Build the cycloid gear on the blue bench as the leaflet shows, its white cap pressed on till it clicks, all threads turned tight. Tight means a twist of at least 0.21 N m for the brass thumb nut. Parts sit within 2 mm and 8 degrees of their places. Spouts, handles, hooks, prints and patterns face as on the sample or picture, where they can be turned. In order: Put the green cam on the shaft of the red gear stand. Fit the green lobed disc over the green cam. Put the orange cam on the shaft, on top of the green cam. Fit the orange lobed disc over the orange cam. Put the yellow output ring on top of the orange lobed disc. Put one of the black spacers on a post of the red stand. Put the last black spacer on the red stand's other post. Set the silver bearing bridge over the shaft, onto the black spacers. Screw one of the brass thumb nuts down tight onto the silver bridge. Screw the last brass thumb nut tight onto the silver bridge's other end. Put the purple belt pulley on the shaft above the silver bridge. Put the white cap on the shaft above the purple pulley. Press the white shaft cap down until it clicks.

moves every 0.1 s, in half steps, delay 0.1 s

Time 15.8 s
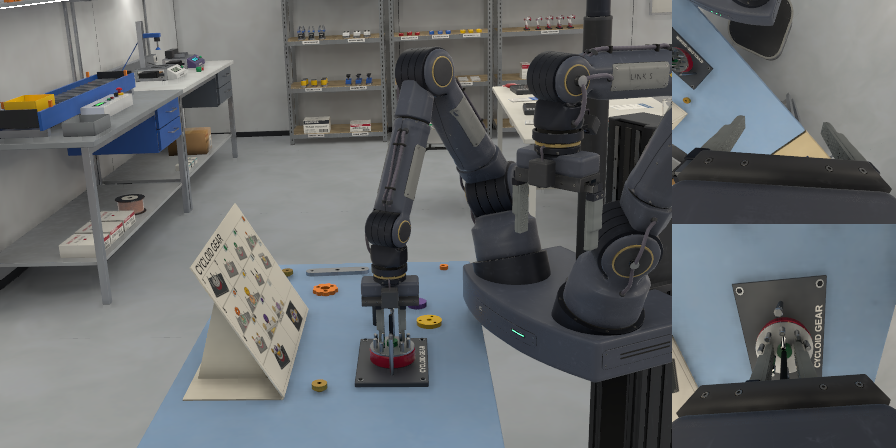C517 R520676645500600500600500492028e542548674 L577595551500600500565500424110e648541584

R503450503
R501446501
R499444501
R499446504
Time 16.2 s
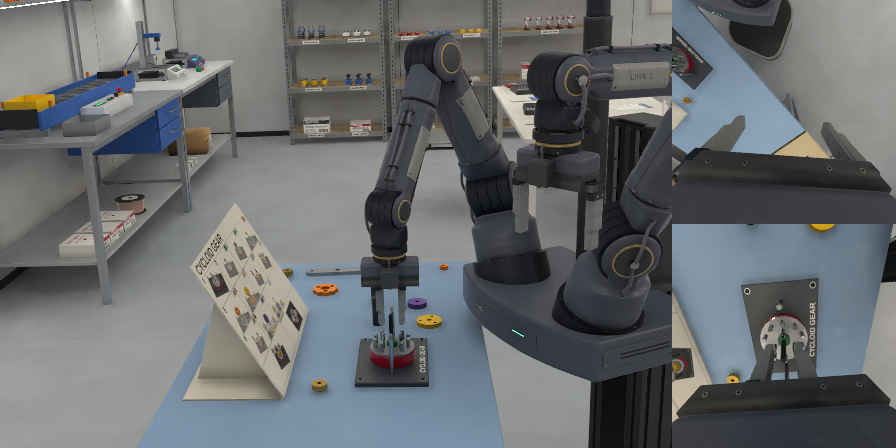C517 R521665645500600500600500492028e547543680 L577595551500600500565500424110e648541584

R498446509
R494452516
R487456526500500500540
R480466536500500500540
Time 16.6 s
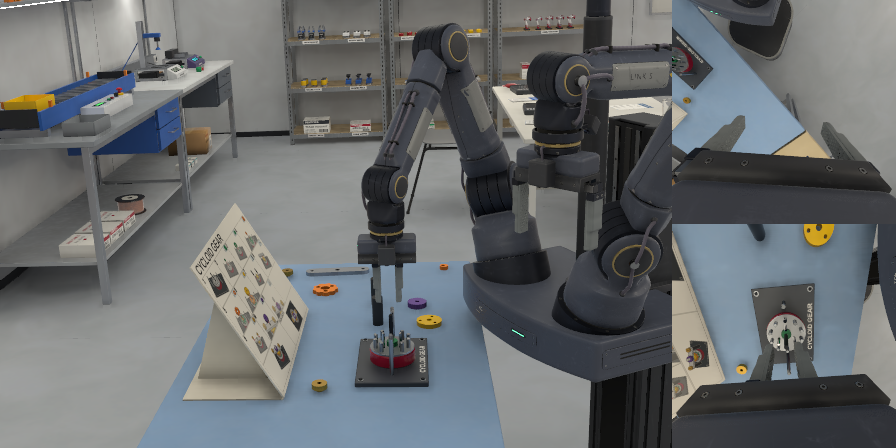C517 R519654647500600500600500492028e552539689 L577595551500600500565500424110e648541584

R475474542500500500540
R468480555500502500540
R462484565500502500540
R451488583500500500533
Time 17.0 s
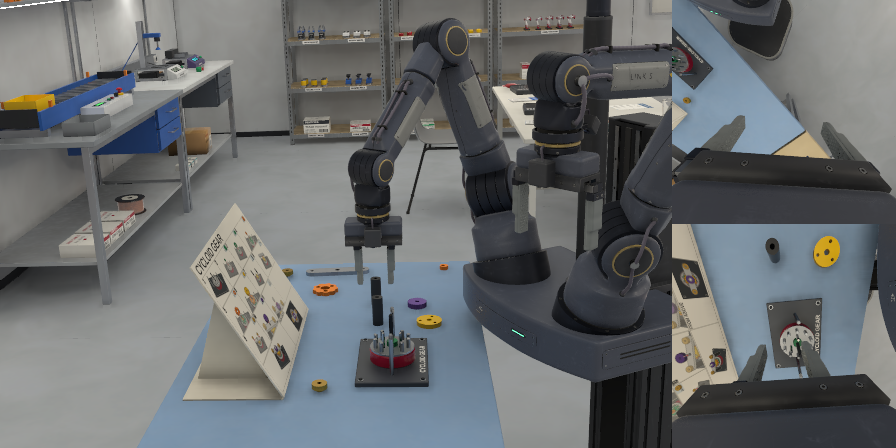C517 R513649657500600500600500491056e553538698 L577595551500600500565500424110e648541584

R443492597
R438498603501502501500e493504531
R435500606e491506524
R436500605500502500500e484508523
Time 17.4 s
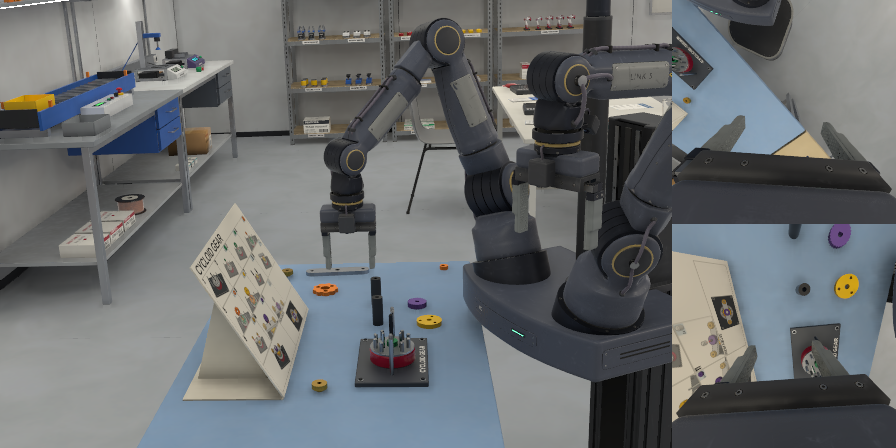C517 R500648678500600500600500491082e552538707 L577595551500600500565500424110e648541584

R439498602e480510522
R438498606501502501500e475512518
R438500606e470516515
R438500606500502500500e462520514
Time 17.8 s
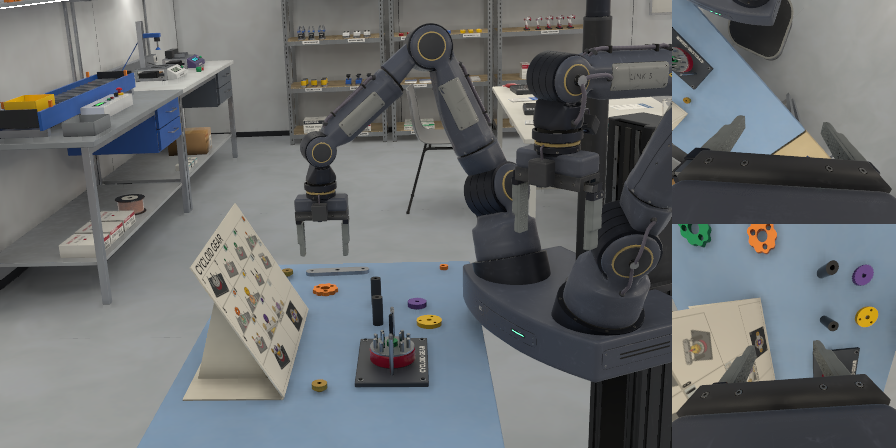C517 R486647700500600500599500489082e548540712 L577595551500600500565500424110e648541584

R436500605
R438498603501502501500
R438498603
R438502603
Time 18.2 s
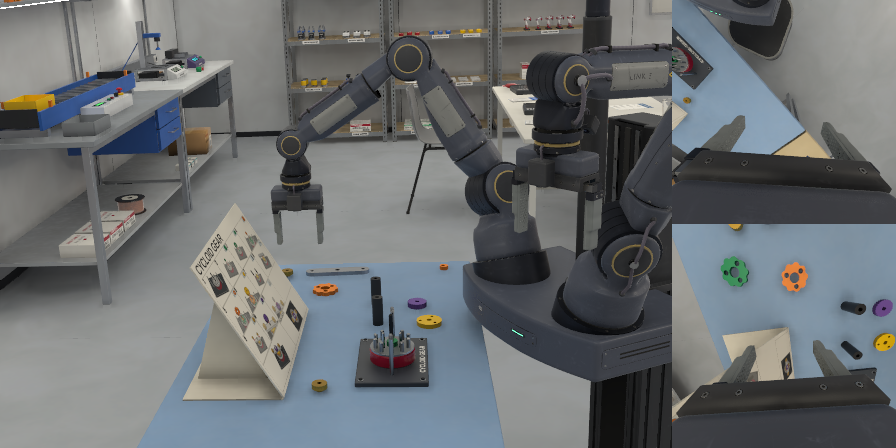C517 R472647723500600500599500488082e539546715 L576595551500600500565500424110e648541584

R438510603499502501500
R442528596
R446550589501502501500
R456576571
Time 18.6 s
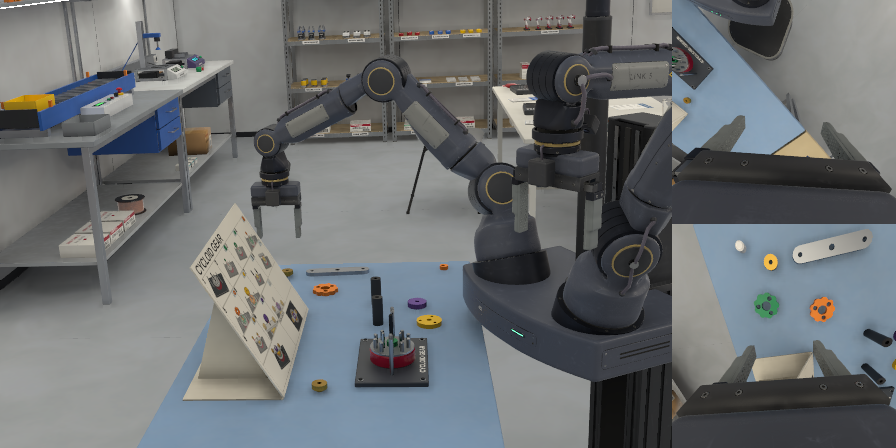C517 R460650742500600499599499487082e526557721 L577595551500600500565500424110e648541584

R470594554
R482596532
R491586516e466556507
R496566504
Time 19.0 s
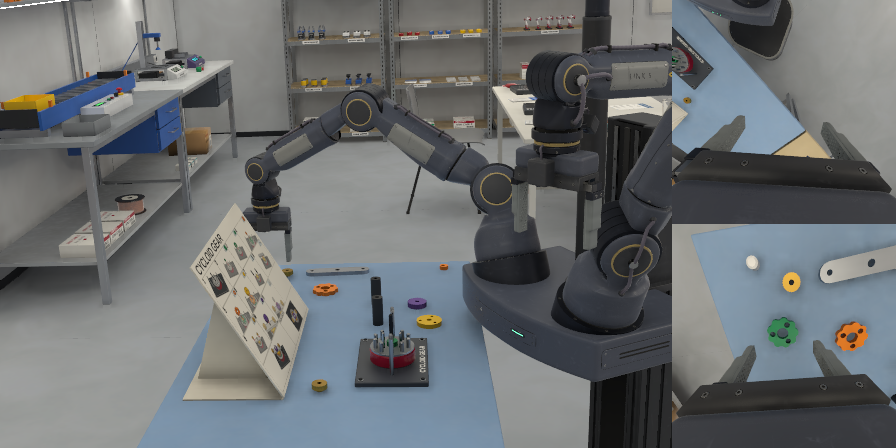C517 R453670755501600500599499487082e515573727 L576595551500600500565500424110e648541584

R501548501
R501524499
R501510499
hold
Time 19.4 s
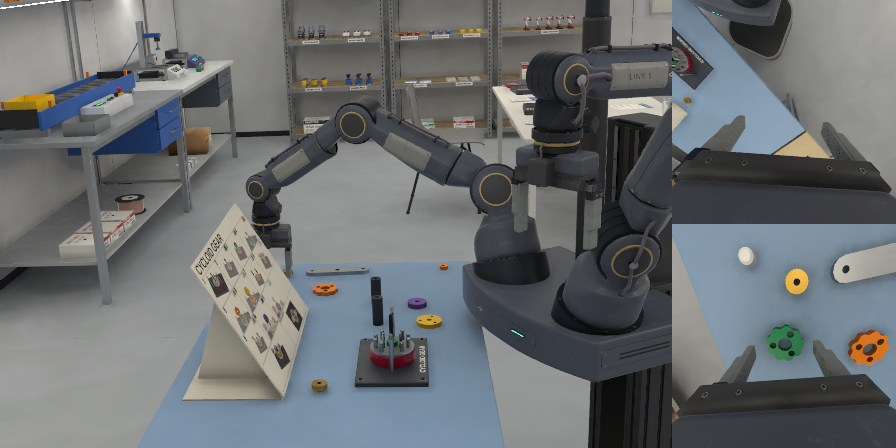C517 R452681756500600500599500487082e511579728 L576595551500600500565500424110e648541584

hold
hold
hold
R503498500
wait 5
R503498497
hold
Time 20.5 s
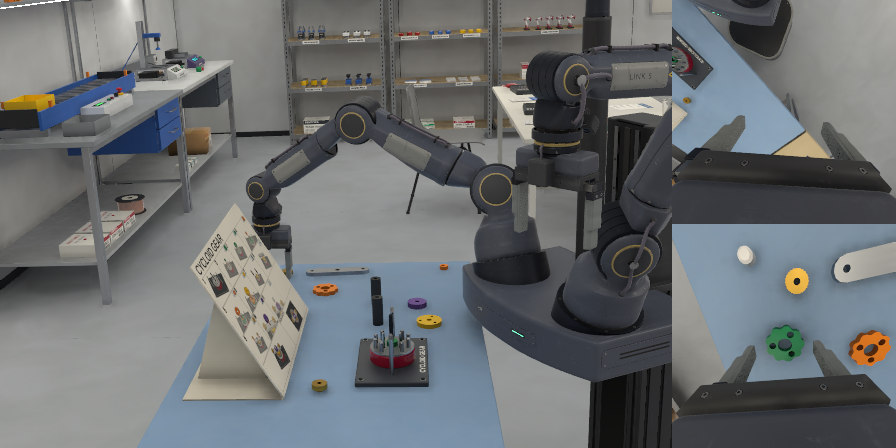C517 R452681756500600500599500487082e511580728 L576595551500600500565500424110e648541584

hold
hold
R503504500
R503512497
R503520497
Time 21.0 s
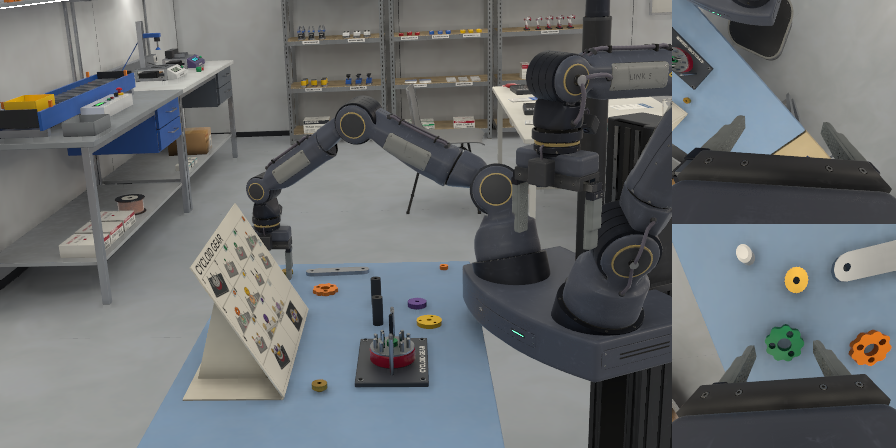C517 R452682755500600500599500487082e511580728 L576595551500600500565500424110e648541584

R503520497499502501500
R503514500
R503508500500500500500
hold
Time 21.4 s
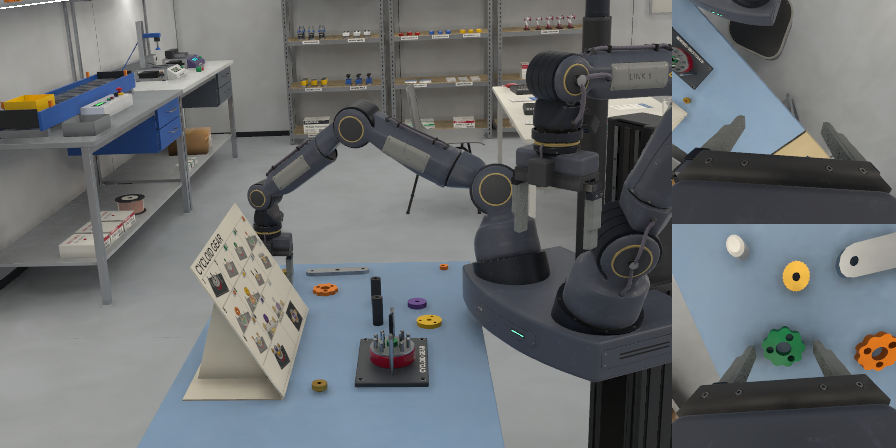C517 R452686755500600500599500486082e510582728 L576595551500600500565500424110e648541584

hold
R503498500500500500475
hold
hold
hold
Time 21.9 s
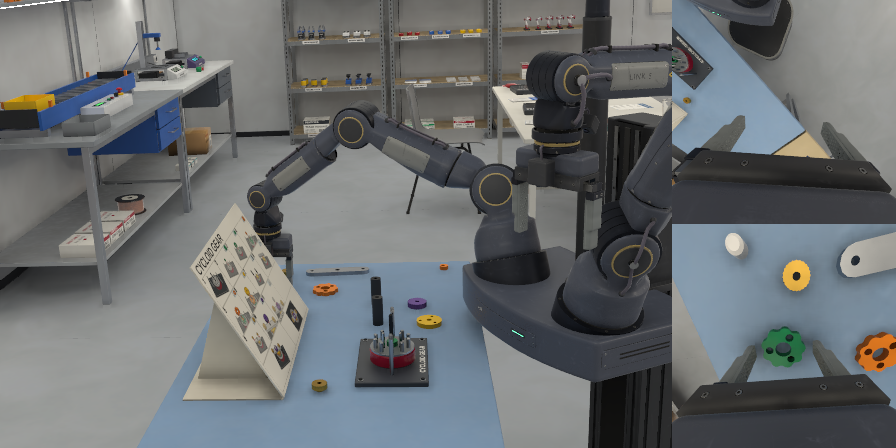C517 R452686755500600500599500486074e510582728 L576595551500600500565500424110e648541584

hold
hold
R501498501500500500496
hold
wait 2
